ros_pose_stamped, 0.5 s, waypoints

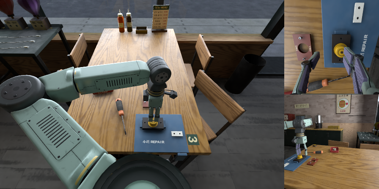R 568 -51 73, 0 0 -100, -100 2 0, 63. Base. Head 0 50. Camera 233 0 596, 64 0 -77, 0 -100 0
pose: {position: {x: 0.5678, y: -0.0509, z: 0.0732}, orientation: {x: 0.702, y: -0.713, z: 0.000, w: 0.001}}
gripper: {position: 0.0634}
base: {forward: 0.0000, left: 0.0000, turn_left: 0.000}
head: {pan: 0.001, tilt: 0.872}

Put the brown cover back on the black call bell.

pose: {position: {x: 0.6670, y: -0.0528, z: 0.0482}, orientation: {x: 0.702, y: -0.713, z: 0.000, w: 0.000}}
gripper: {position: 0.0764}
